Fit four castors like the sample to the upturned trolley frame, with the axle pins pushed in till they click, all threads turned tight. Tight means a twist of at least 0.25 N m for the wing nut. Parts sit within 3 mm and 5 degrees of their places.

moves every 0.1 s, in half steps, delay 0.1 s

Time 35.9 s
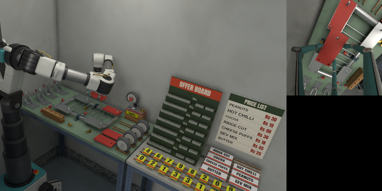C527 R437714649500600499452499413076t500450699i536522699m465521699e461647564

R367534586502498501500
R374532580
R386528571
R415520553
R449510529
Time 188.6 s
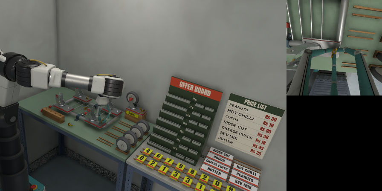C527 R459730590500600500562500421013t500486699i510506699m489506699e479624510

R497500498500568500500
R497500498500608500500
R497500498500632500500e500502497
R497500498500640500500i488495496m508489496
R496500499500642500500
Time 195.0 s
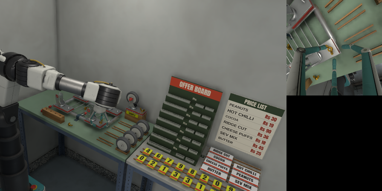C527 R459731586501596530499530404061t500463700i531518699m468519700e476624486

R518498451
R498498448t500502500
R474498455t500504500
R457498467t500506499
R447500489t500508499
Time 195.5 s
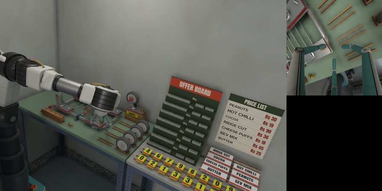C527 R462731577501595530498530405064t500457700i531518699m468519700e474623477

R444500510t500508499
R455498531t500505500
R472498546
R496496550
R517496546t500496500
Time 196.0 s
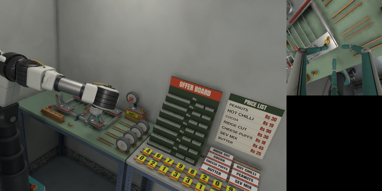C527 R454732581501595530498530405056t500470699i531518699m468519700e475624482

R537496531t500493500
R547498511t500492501
R547498486t500493501
R540498465
R521498450
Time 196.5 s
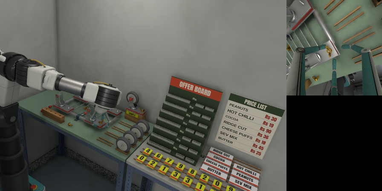C527 R461732585501596530499530405062t500461700i531518699m468519700e476624485

R499498446
R476498453t500504499
R457498467t500506499
R446498488t500507499
R445498508t500507499
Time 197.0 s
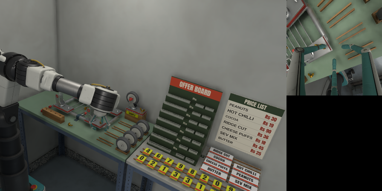C527 R460732577501595530498530405062t500460700i531518699m468519700e474623476

R455498531t500505500e512504540
R473498545e514502554
R496498550t500498500
R518498545t500496501
R535498530t500493501
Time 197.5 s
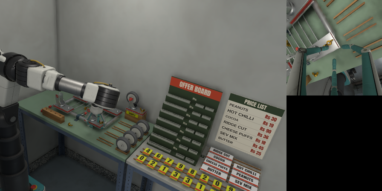C527 R454732583501596530498530404055t500471698i531518699m468519700e476624484

R547498511t500492501
R547498488t500493501
R540498468t500495501
R520498452
R499498446t500502500
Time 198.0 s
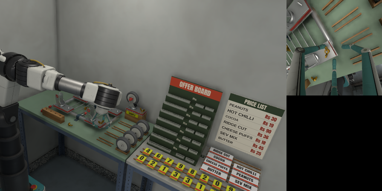C527 R463732583501595530499530405063t500459700i531518699m468519700e476624484

R476498453t500504499
R459498465t500506499
R450498489t500507499
R451498507t500508499
R463498515t500505499
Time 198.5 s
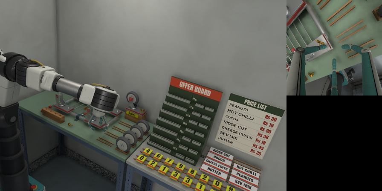C527 R458732577501595530498530405061t500462700i531518699m468519700e474623477

R473494509
R484474505
R489454501t500496501
R493456502t500495501
Rt500496501
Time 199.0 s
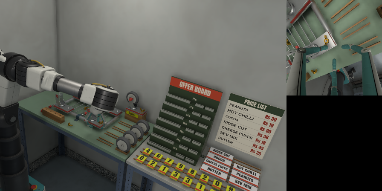C527 R454728578501595530498530405058t500466699i531518699m468519700e474623478

hold
hold
hold
R501496506495464491500t500506500i495497500m505497500
R503494512490426480500t500512500i491495500m510494500
R506494522485398473500t500513500i490494500m511494500e514498541
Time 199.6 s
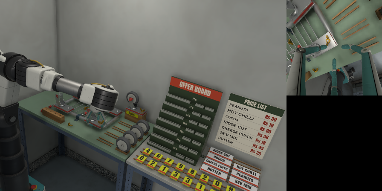C527 R454726578501596529502529404057t500465700i530517699m470518700e474623478

R504494524485390473500t500506500i490494500m510494500e513494548
R506494522485388473500t500506500i496498500m505497500e512494550
R505492519486386476500i496498500m503498500e510494546
R507494521486386479500t500506498i495497498m505497498e509496547
R506492522486384482500t500501500i498499500m501499500e508494549
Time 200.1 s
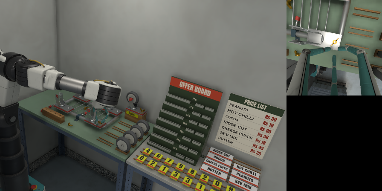C527 R456726582500598519574513434027t500481700i518510699m483510700e477622488

R506494522485384483500
R506494522485384486500t500498501
R504494521486384489500
R506494522486384492500
R506494522486384495500
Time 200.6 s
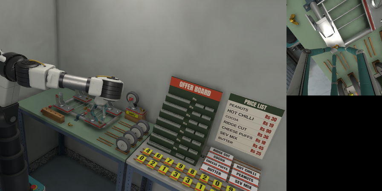C527 R458725586500600509599499511024t500481700i516509699m484509700e479621500

R505494519486390495500e502492547
R502494514490422497500
R499496507496458499500
hold
R497498498500496500500
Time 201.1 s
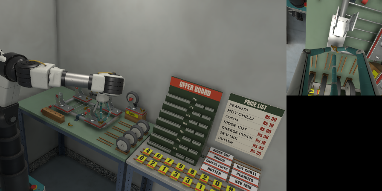C527 R459724590500600500570500571025t500481700i516509699m484509700e479620509

hold
hold
R497516500500484500500
R498532499500478500500
R500532497500518500500
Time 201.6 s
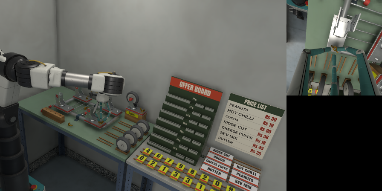C527 R459725590500600500568500574025t500481700i516509699m484509700e479620509

R498518496501574498500
R496502495501618498500
R495498494501634498500e499502494
R494496495500638500500e501498493
R492496497500640500500
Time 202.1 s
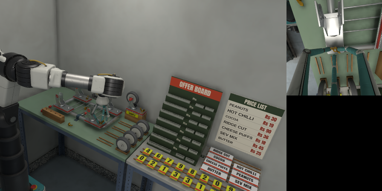C527 R459729589500600500594500533025t500481700i516510699m484509700e479622509

R491496498500642500500
R491498498501642498500
R492498501501642498500
R492498504501636498500t500501499i497502500e500500500
R495498504500610500500i495503500
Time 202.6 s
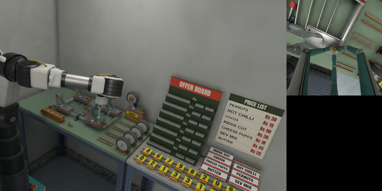C527 R458729588500600500577500437027t500480700i520508700m484509700e479623508

R496498505500580500500t500502499
R500498503500558500500i492504499
R503498502501548498500t500501500i490504498
R504498501501546498500i487505498
R506498502501544498500i486505498
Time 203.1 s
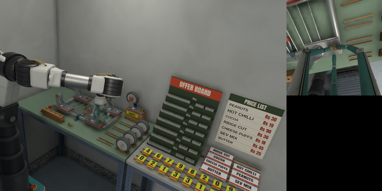C527 R456729589500600500528500404028t500481699i524507701m484509700e479623509

R507498501500546500500i484505497
R507498501500546500500i483505497
R506498499498546499500i481506496
R507498498500546497500i480506496
R507498498500546497500i478506496
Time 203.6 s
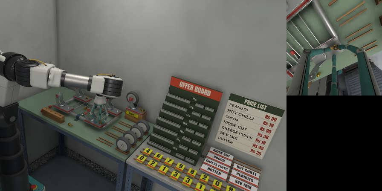C527 R455729590499600500498500400028t500482699i524507701m484509700e479624510

R508498496500548500500t500499500i476506495
R508498496500548500500t500498501i475507495e500496500
R508498496500548500500i473507494
R509498495498548499500i472507494
R508498493498546499500t500498500i471507493
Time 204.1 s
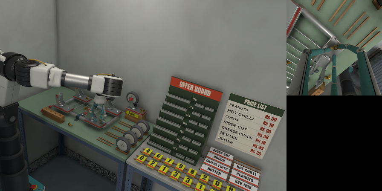C527 R455729591500600501467500405028t500482700i524507701m484509700e479624510

R506498492498534499500t500497500i469508493
Ri467508492
Ri465508491
Rt500495501i463508491
Ri462508490
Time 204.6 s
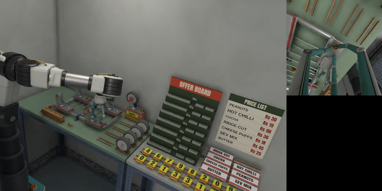C527 R455729592500600501451500413029t500483699i527506701m484509700e479624511

Rt500494500i460508489
R510498487498482499500i459508489
R511498486498438499500t500494501i457508488
R511498486500398497500t500494501i457509487
R511498486501374498500i457510486e500494490
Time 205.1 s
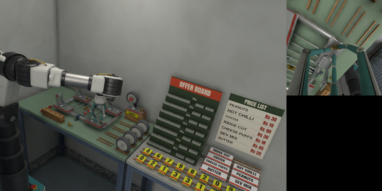C527 R455729591500600500463500407028t500482699i523507700m484509700e479624511

R506484489500390500500i460508487
R498460493499430502500
R491450495498468499500t500503499i492494497m505497498
R490458500t500511497i504484500m511494496
Rt500504500i525497508m499502500
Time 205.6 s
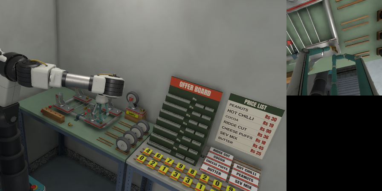C527 R458725589500600500528500404027t500477699i489516691m484508699e479621508

Ri518501505
Ri512502503
Ri505499501
hold
hold
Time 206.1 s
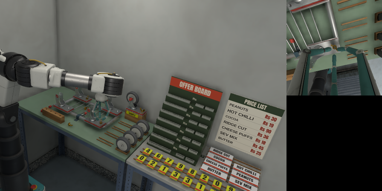C527 R457723589501600500529500404025t500481699i516510699m484509699e479621508

R496466499
R496432499
R496388499
R491372498t500502500i498499500m502499500
R462396496t500505500i496497500m504498500
R427444496i496497500e501480511
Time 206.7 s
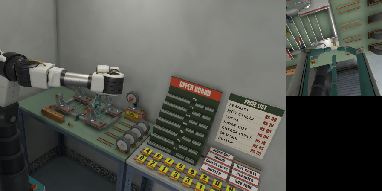C527 R457708589501600500529500404024t500482699i516509699m484509699e479617505

R391504496t500505500i496497500m503498500e500494536
R373546497t500505500i496498500m503498500e499510553
R363570497499502502500t500505500i496498500m503498500e497524569
R360578495t500505500i495498500m503498500e493530581
R360580495t500505500i496498500m503498500e488536590
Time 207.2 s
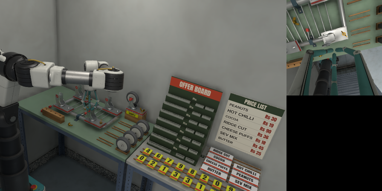C527 R437708589501600500529500404008t500491699i509505699m490506699e479616514

R361580493t500505500i496498500m503498500e481538599
R372576494i496497500m504498500e476544596
R391572494
R425568495m504498500
R458562495t500503499i496497498m502499499
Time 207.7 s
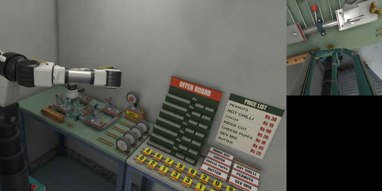C527 R409725588500600500528499404000t500495700i505504701m493504700e474624536

R484542498t500506498i492495497m506497498
R494522498
Rt500506498m506497498
Ri493495497
hold
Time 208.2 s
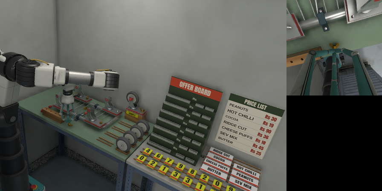C527 R404734587500600500528500404000t500496700i504504701m494504700e472630540

hold
R499506502
R499514502
R500520500
R498522499m506496498
R498518499t500505498
R497514500i493496497
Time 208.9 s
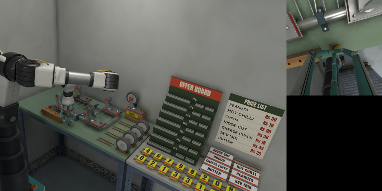C527 R404737587500600500528500404000t500496700i505504701m494504700e472631540

R496508499
R494504495t500507497i491494496m508495496
R491504493t500508497i490493496m509495496
R490504490t500509497i489493496
R489506489
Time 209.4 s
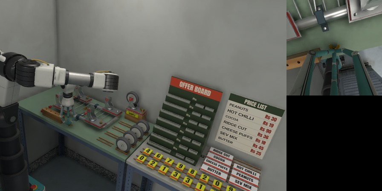C527 R404738587500600500528500404000t500495700i504503700m495503699e471632541

R490508490
R492508491
R493508492
R492506491
R491500493
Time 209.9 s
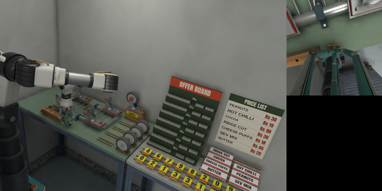C527 R402739585500600500528500404000t500496700i504504700m495504700e471633541

R494484495
R497470500t500507498i491493496m507495497
R507468511t500501499i496496497m503498498
R513478515t500492499i505502498m495503499e506480492
R512490514t500486500i512506499m490506500
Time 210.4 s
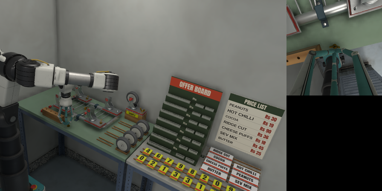C527 R402737585500600500528500404000t500496700i504504700m494504700e472632541

Rt500487501m490506501
R500498503t500493500
hold
hold
hold
